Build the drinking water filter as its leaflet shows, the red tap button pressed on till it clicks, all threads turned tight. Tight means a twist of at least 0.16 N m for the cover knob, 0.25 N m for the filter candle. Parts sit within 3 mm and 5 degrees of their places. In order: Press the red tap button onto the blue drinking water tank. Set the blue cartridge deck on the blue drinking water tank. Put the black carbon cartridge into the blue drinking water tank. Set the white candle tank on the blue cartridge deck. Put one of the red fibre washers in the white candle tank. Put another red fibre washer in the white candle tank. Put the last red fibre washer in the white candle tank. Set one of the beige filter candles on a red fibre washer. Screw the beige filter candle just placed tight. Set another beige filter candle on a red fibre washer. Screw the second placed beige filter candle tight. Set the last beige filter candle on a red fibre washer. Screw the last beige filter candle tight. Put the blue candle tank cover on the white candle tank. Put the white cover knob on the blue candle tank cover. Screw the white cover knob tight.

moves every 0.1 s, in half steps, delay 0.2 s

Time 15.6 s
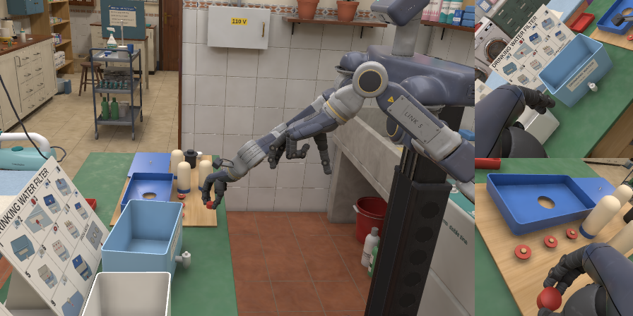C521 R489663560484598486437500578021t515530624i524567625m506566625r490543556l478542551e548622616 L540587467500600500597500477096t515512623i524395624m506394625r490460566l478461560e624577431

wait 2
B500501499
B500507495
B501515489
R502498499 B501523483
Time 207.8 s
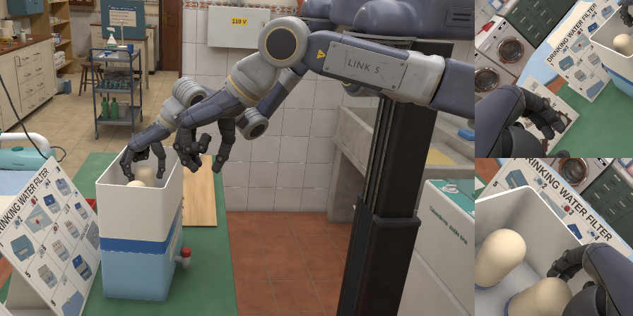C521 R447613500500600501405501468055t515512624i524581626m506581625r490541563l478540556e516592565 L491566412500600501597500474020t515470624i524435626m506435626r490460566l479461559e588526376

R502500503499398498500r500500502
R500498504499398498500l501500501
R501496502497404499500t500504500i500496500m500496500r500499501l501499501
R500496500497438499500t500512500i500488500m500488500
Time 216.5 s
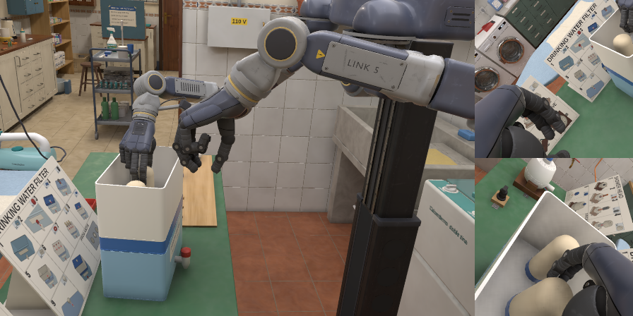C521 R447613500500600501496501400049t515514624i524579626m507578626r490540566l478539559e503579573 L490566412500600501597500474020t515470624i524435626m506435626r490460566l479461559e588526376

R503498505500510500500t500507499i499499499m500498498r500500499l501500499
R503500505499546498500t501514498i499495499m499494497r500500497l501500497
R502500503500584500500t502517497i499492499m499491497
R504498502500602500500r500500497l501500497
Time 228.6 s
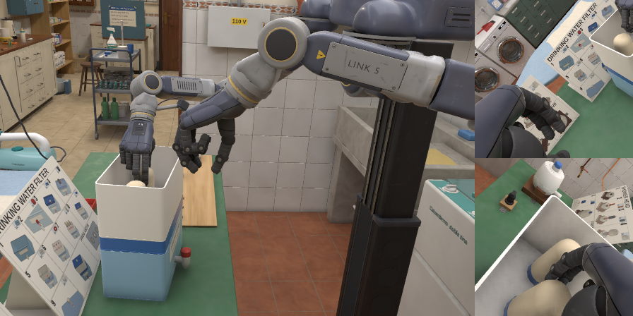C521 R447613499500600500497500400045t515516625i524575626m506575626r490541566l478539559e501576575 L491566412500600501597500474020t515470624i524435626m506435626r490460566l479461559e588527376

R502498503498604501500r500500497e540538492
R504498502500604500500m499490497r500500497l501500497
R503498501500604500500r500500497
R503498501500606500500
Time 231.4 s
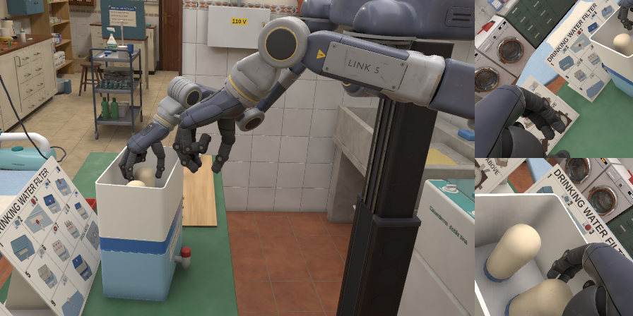C521 R447613499500600501418501443055t515512624i523582626m506581626r490540565l478540557e513588572 L491566412500600501597500474020t515470624i524435626m506435626r490460566l479461559e588526376

R500498504497398499500l501500501
R501496502497404499500t500504500i500496500m501495500
R500496500497440499500t500512500i500488500m501488500
R500496500499478498500t500512500i500488500m500488500
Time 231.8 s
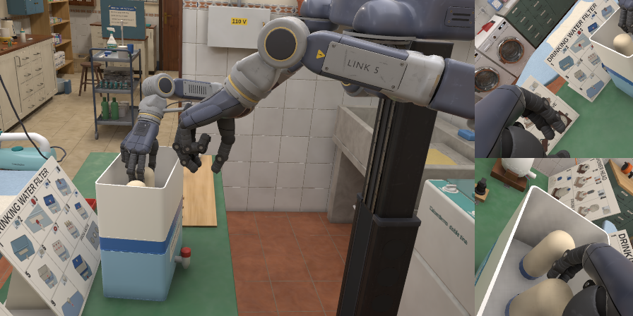C521 R447614500499600501482501402054t515512624i523581626m506581626r490540566l479539559e506580577 L491566412500600501597500474020t515470624i524435626m506435626r490460566l479461559e588527376

R504498502t500499500i500498500m500499500
R505498504500508500500t501506499i500498499m500497498
R503500505500546500500t501514497i499495498m500494497r500500497l500500498e525518517
R502500503500586500500t502519496i499491498m500491497
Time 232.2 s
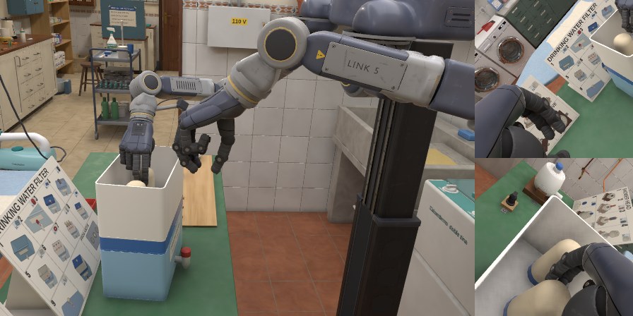C521 R447613499500600500499500400045t515515625i524575626m506575626r490540566l479539559e501576575 L491566412500600501597500474020t515470624i524435626m506435626r490460566l479461559e588526376

R504500502500602500500r500500497l501500497
R504498502500604500500i499490498m499490497r500500497
R503498501501604502500t503517497r500500497l501501498
R503498501501606502500r500500497l500500498
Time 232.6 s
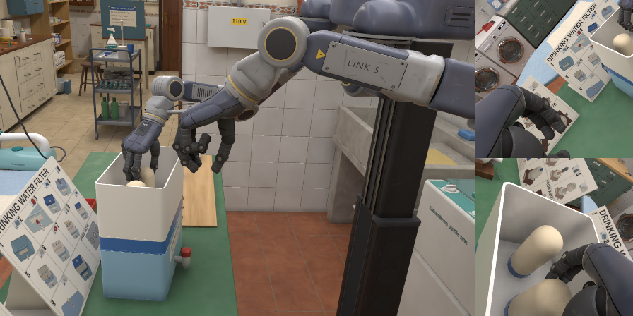C521 R447613499501600500441501420042t514518624i524575625m507575625r490540563l479539556e509582578 L491566412500600501597500474020t515470624i524435626m506435626r490460566l479461559e588526376

R503498501500606500500
R503498501501606502500r500501497l500500498e479502436
R503498501501606502500
R503498501501604502500
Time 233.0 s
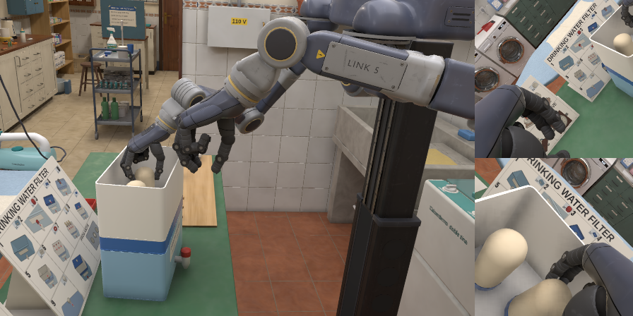C521 R447614499501600500401501486042t514518624i524575625m506575625r490540559l479540554e513589569 L491566412500600501597500474020t515470624i524435626m506435626r490460566l479461559e588526376

R503498501500604500500r499501498l500501498e459472412
R503498501502598499500
R503496501503562501500
Rr500502499l500501499
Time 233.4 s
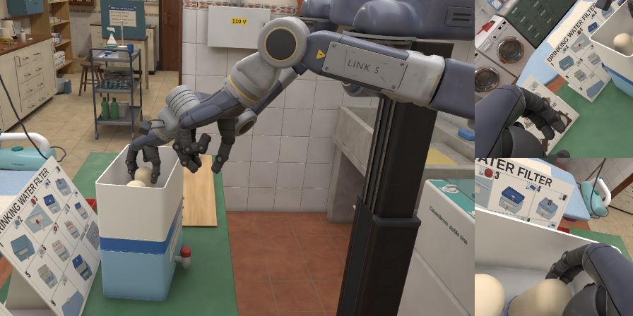C521 R447614500500600499420500561042t514517624i524575625m506574625r490541557l478541552e506585552 L491566412500600501597500474020t515470624i524435626m506435626r490460566l479461559e588526376

R503496501500504500500
hold
hold
R503498501500498500500t502513498i499493499m500493498
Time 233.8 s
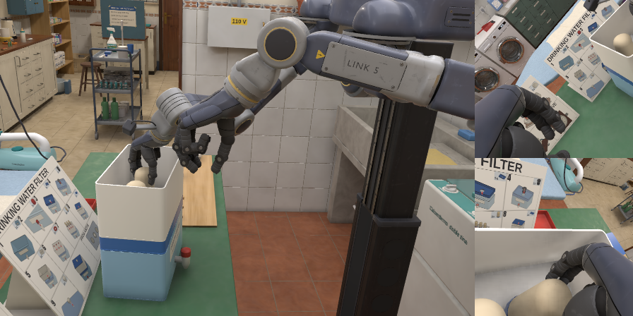C521 R447614499500600500433500574042t514518624i524575625m506574625r490543556l478542550e504583545 L491566412500600501597500474020t515470624i524435626m506435626r490460566l479461559e588526376

Rt501504500i500497500m500498500
R503496501500494500500t500499500i500501500m500501500
R503498501500484500500t500498500i500502500m500502500
R501498502500452500500t500497500i500503500m500503500
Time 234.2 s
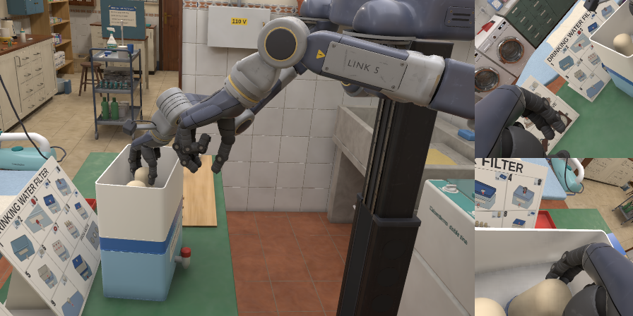C521 R447614499500600500432500574043t514517624i524575625m506575625r490543556l478542550e504583545 L491566412500600501597500474020t515470624i524435626m506435626r490460566l479461559e588526376

R502498503500416500500t500496500i500503500m500503500e521522572
R505500504500400500500i500503500m500504500r500498504l500498504
R503500505500398500500l500499503
R502500503500398500500r500498507l501498505e531508573
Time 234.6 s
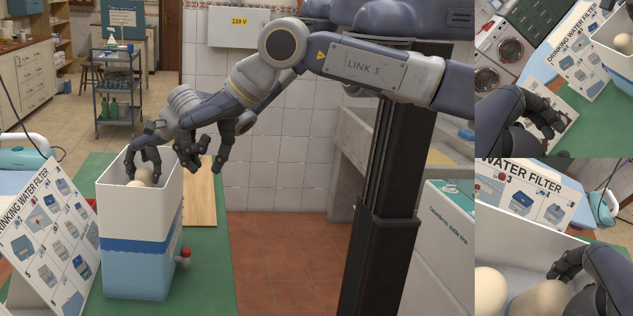C521 R447613499500600500407500536051t514513624i524579626m506579626r490543556l478542551e506586554 L491566412500600501597500474020t515470624i524435626m506435626r490460566l479461559e588527376

R502500503500398500500t501500500r500500504l501499503
R502500503499398498500m501500500r500500504
R501498502497398499500l500500502e491474553
R499498503497398499500r500500502
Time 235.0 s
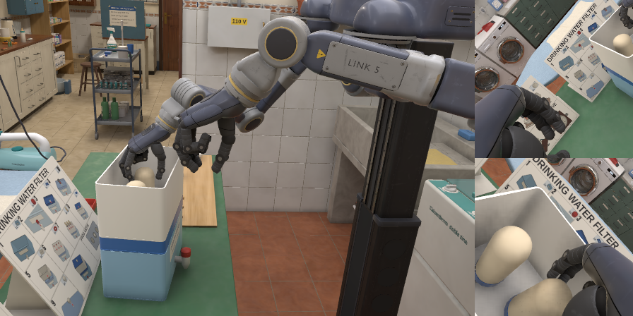C521 R447614499500600501409501460054t515512624i524581625m506582626r490541563l478539556e512588570 L491566412500600501597500474020t515470624i524435626m506435626r490460566l479461559e588526376

R500500504499398498500r500500502l500500502
R500498504499398498500
R501496502497404499500t500505500i500496500m500495500r500499501l501500502
R501496502497440499500t500512500i500488500m500488500
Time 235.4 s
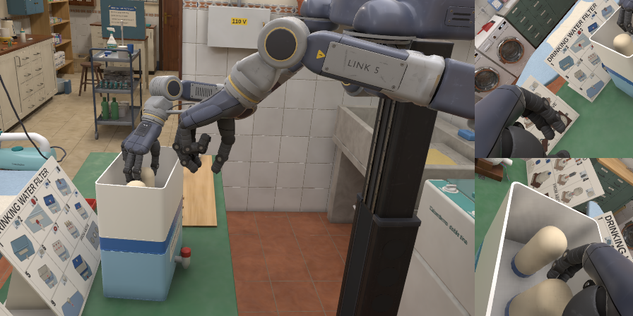C521 R447614499500600502463501407054t515512624i524581625m507582626r490541565l478539558e508581578 L491566412500600501597500474020t515470624i524435626m506435626r490460566l479461559e588526376

R501498502497478499500t500512500m500488500
Rt500504500i500499500m500499499
R505500504500508500500t500512498i499498499m499498498r500500497l500500497
R503500505502546499500t501519496i499494498m499495497
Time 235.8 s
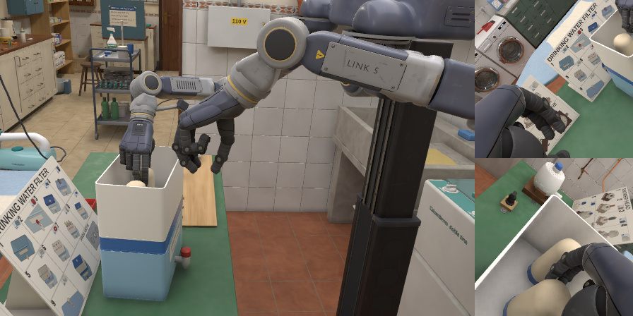C521 R447613499500600500500500400044t515516625i524575626m507575626r490540566l479539560e501575576 L490566412500600501597500474020t515470624i524435626m506435626r490460566l479461559e588526376

R502500503500584500500t502517497m500493498r500500497
R503500501498600501500t502517496i499490498m500489497r500500497l501501498
R503498501500602500500t502517497l501501498
R502498499500602500500r500500497l501501498e522530475
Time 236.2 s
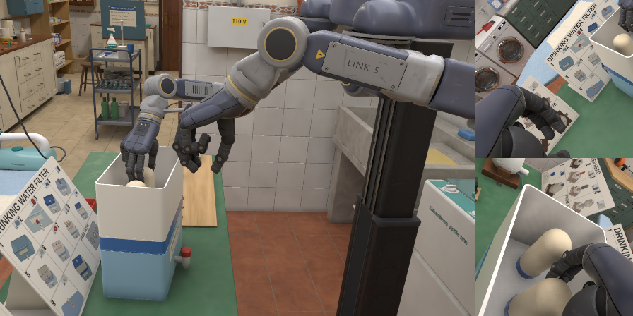C521 R447614500500600500458500409043t515519624i524576625m506577625r490540563l479539557e506579578 L491566412500600501597500474020t515470624i524435626m506435626r490460566l479461559e588526376

R502498499500604500500r500500497l500500498
R501498502500604500500
R501498502501606502500m500490498r500501497l500500498
R501498502501606502500e468492426
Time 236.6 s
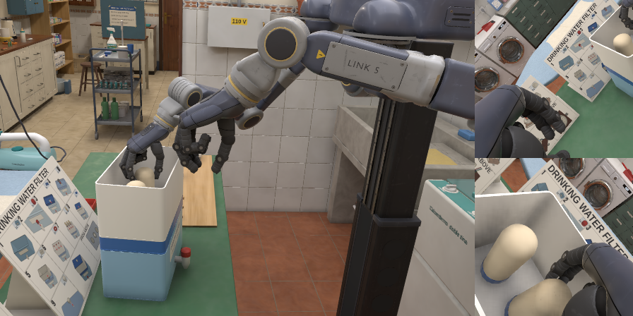C521 R447614499501600500406501465043t514518624i524576625m506576625r490540559l479540554e512587573 L491566412500600501597500474020t515470624i524435626m506435626r490460566l479461559e588526376

R501498502501606502500
R501498502502606499500r499501499l500501499
R501498502502600499500e465468413
R503498501503564501500
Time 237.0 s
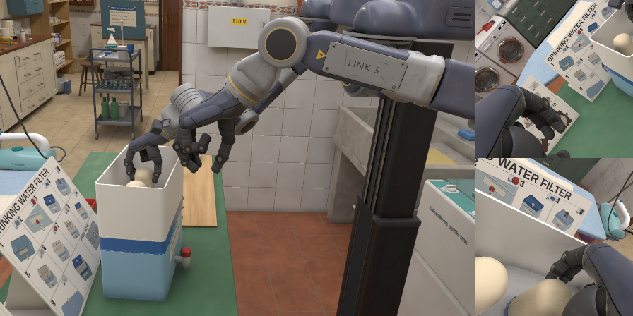C521 R447614499500600499410500543043t515518624i524575625m507576625r490541557l479540552e507587557 L491566412500600501597500474020t515470624i524435626m506435626r490460566l479461559e588526376

R504498502503524501500r500502499l500501499
hold
hold
R504498502500500500500
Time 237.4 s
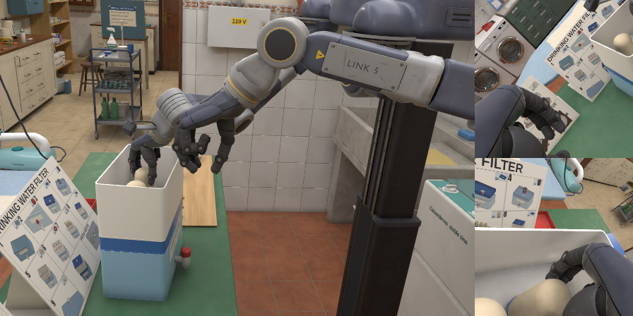C521 R447614499499600500433499574042t514518624i524575625m507576626r490543556l478542551e503583545 L490566412500600501597500474020t515470624i524435626m506435626r490460566l479461559e587526376

hold
Rt502510499i499495500m500495499
Rt500501500i500499500m500499500
R501498502500496500500t500499500i500501500m500501500
R501498502500492500500t500497500i500502500m500502500
R502500503500474500500t500497500i500503500m500504500
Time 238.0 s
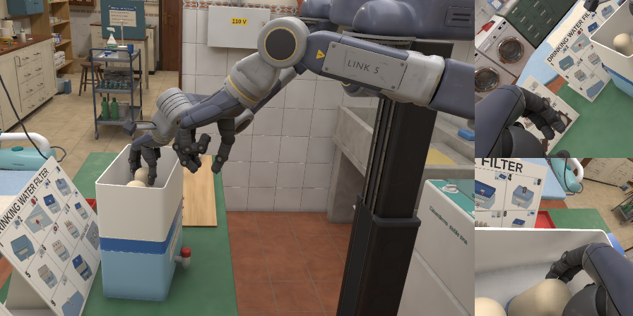C521 R447614499500600500433500574044t515517625i524576626m507576626r490543556l478542551e503582545 L491566412500600501597500474020t515470624i524435626m506435626r490460566l479461559e588526376

R502500503500436500500t500495500i500504500m500504500r500499502l500499501
R502500503500408500500t500497500r500498504l500499502e525522578
R503498505500400500500r500497505l501498505
R505498504500398500500r500499506l501499503
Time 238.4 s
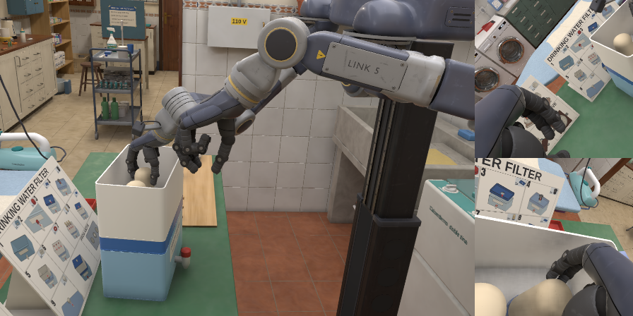C521 R447614499500600500416500555051t515513625i524579626m507580626r490543556l478542551e505585551 L491566412500600501597500474020t515470624i524435626m506435626r490460566l479461559e588526376

R503498501497396499500l501498504e528506572
R502500499497398499500r500500504l501498503
R501500502500398500500m500500499r500500502
R500498504500398500500r500500502l500500502e484466550
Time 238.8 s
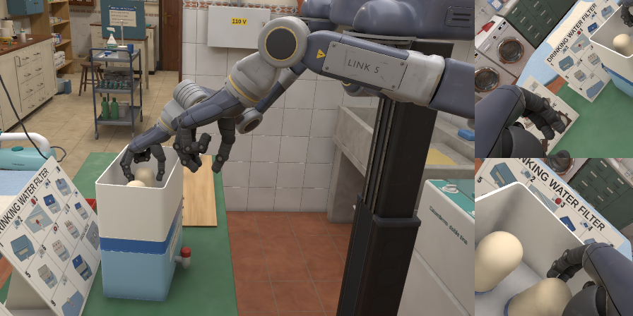C521 R447614499500600501402500480054t515512625i524581625m507582626r490541563l479540556e512588569 L491566412500600501597500474020t515470624i524435626m506435626r490460566l479461559e588526376

R500498504497398499500
R500498504497398499500
R499498503499398498500
R500496500497416499500t500508500i500492500m500493500l500500501
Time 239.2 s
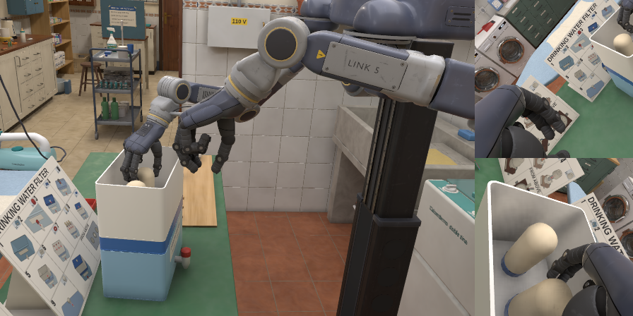C521 R447614499500600501444501417054t515512625i524581625m507581625r490540566l479539559e509582579 L491566412500600501597500474020t515470624i524435626m506435626r490460566l479461559e588526376

R502494499497456499500t500512500i500488500m500488500
Rt500511500i500489500m500489500
Rt501504499i499498499m500500499
R503498505500520500500t502517496i499494498m499497498r500500498l501501498
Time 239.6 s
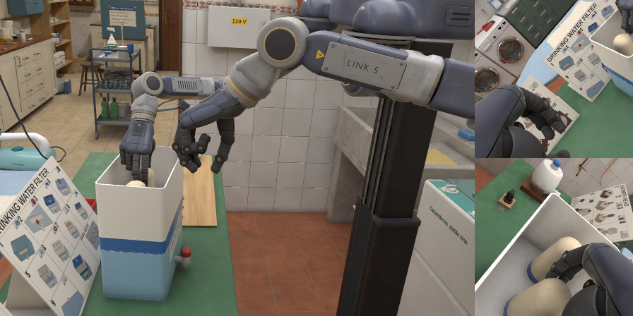C521 R447614499499600500499500400044t515517625i524576626m507576625r490541566l478539560e501574577 L490566412500600501597500474020t515470624i524435626m506435626r490460566l479461559e588526376

R503500505500560500500t503528493i498488497m499491497r500500497
R504498502500590500500t503530492i498485497m499487496r500500497l501500497
R503498501498600501500t503530492i498482496m500485496r500500497l501500497
R503498501498602501500t504529492r500500497e530534488
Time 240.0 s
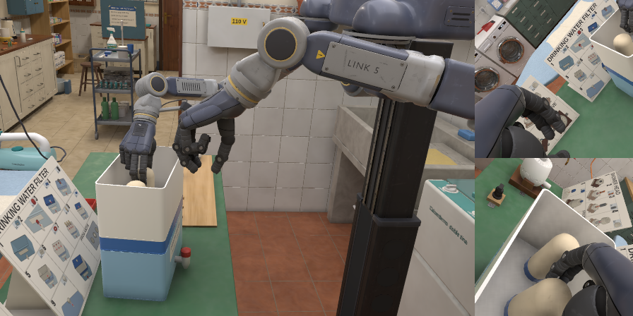C521 R447614500500600501478501402042t514519624i524576625m506576625r490541564l479539558e504577578 L491566412500600501597500474020t515470624i524435626m506435626r490460566l479461559e588526376

R503498501500602500500r500500497l500500498
R502498499500604500500r500500497l500500498
R503498501501606502500
R503498501501596502500t505530492r500501497l500501498
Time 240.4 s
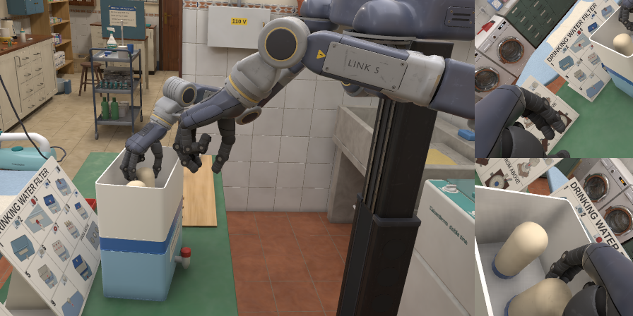C521 R447614499500600500417500444041t513519624i524575625m506575625r490540561l479539555e511585576 L491566412500600501597500474020t515470624i524435626m506435626r490460566l479461559e588526376

R501498502501566502500e476492454
R501496502501536502500
R501496502502524499500t507530491r499501499l500501499
R502498503500524500500
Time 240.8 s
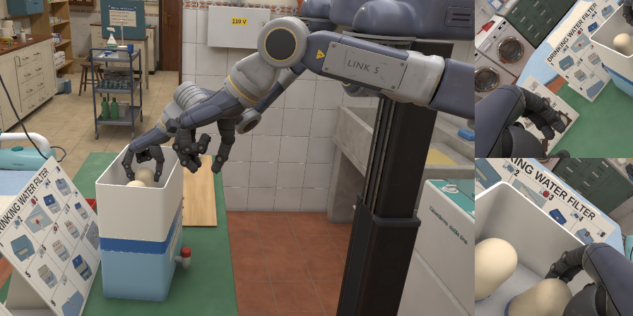C521 R447614499500600499400500508041t512519624i524575625m507575625r490541557l479540553e509587564 L491566412500600501597500474020t515470624i524435626m506435626r490460566l479461559e588526376

R502498503500524500500
R502496503500524500500t509530491r500501499l500501499
R501496502500524500500
R501496502500524500500
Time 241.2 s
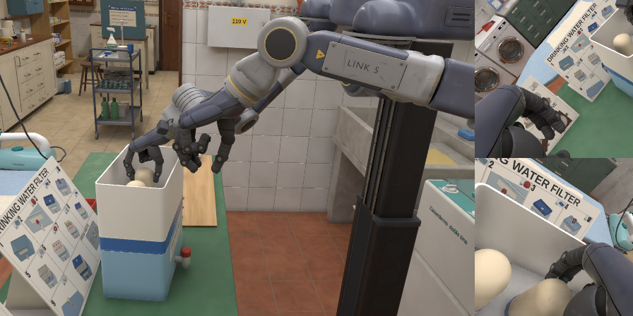C521 R447614499500600500403500526041t512519624i525574625m507575625r490542557l478541552e507586560 L491566412500600501597500474020t515470624i524435626m506435626r490460566l479461559e588526376

R504496502500524500500
R504496502500520500500t512531491m499485495
R502496503500512500500
hold
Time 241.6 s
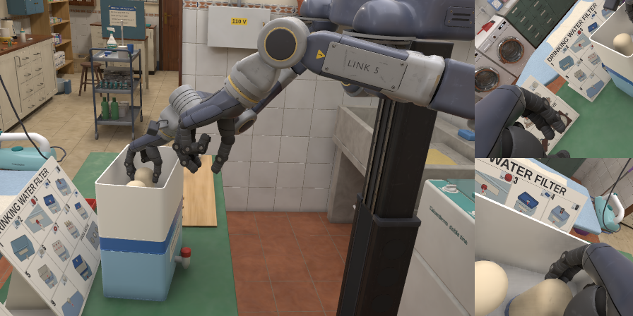C521 R447614499500600500409500542041t510519624i525574625m507575625r490543556l478542551e506585556 L491566412500600501597500474020t515470624i524435626m506435626r490460566l479461559e588526376

Rt514531491
hold
hold
Rt515531491m498484495
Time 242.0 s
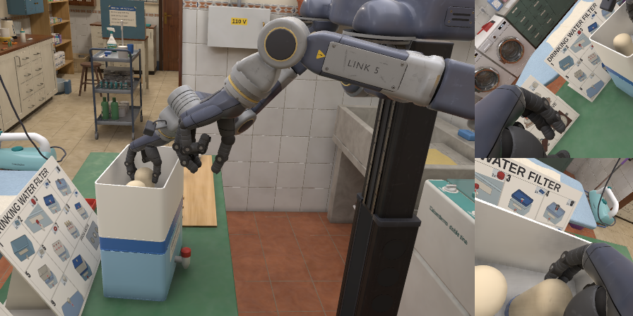C521 R447614499500600500411500545041t510519624i525574625m507575625r490543556l478542551e506585555 L491566412500600501597500474020t515470624i524435626m506435626r490460566l479461559e588526376

hold
R503496505
hold
hold
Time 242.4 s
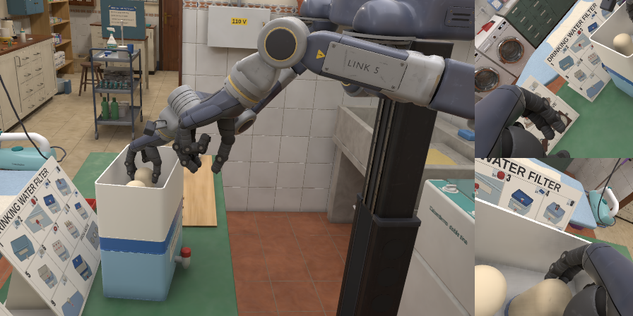C521 R447614499500600500411500545041t511519624i525574625m507575625r490543556l478542551e506585555 L491566412500600501597500474020t515470624i524435626m506435626r490460566l479461559e588526376

R502496503500506500500t512528493i497485497m499487496
Rt507513498i498493499m500494498
Rt500499500i500501500m500501500
R502496503500502500500t500498500i500502500m500502500
R504490502t501498500i500503500m500503500
